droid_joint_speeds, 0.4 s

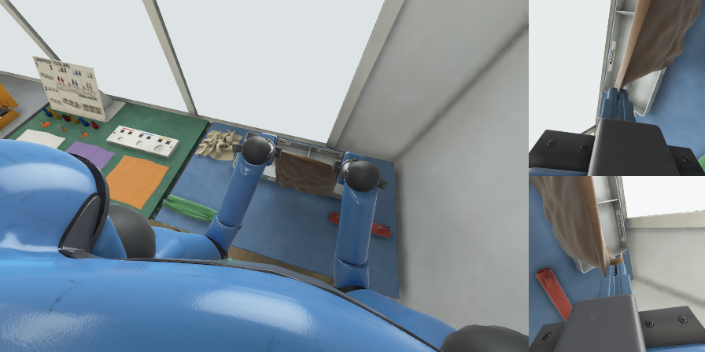R joints -15 6 129 -9 -93 -79, 541 -124 324, 67 3 -74, 74 -1 67, 2. L joints -15 5 129 -9 -94 -79, 540 126 324, 67 -2 -74, -74 0 -67, 3. Torso joints 806. Base. Camera 95 20 896, 49 15 -86, 29 -96 0

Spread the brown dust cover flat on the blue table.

[-0.03, 0.00, 0.00, -0.04, -0.01, 0.23, 0.99, -0.01, 0.00, -0.01, -0.01, 0.00, 0.01, 0.99, 0.000, 0.000, 0.000, 0.000]
